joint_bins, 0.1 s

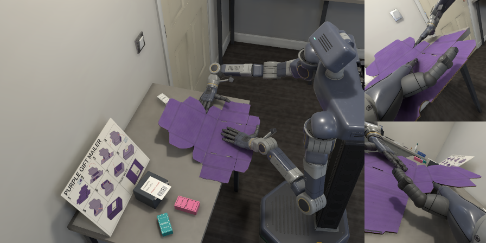R joints 45 54 -60 40 105 -84 -84, 547 -246 841, -8 41 -91, 38 85 35, 96, tips 118 38 43, 28 142 99, 4 157 99, -17 144 98, -39 123 85. L joints 83 17 -132 109 -2 -43 26, 381 -51 824, 19 -27 -94, -80 51 -31, 96, tips 118 -38 43, 27 -148 92, 4 -158 96, -18 -150 91, -41 -126 82. Torso joints 588. Base. Camera 350 1192 2377, 17 -66 -74, -98 -14 -9

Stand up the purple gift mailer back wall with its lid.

128 128 128 128 128 128 128 254 128 128 128 128 128 128 128 128 128 128 128 128 128 128 128 128 128 128 128 128 128 128 255 128 128 128 128 130 130 128 131 131 128 130 130 128 127 127 128 128 128 128
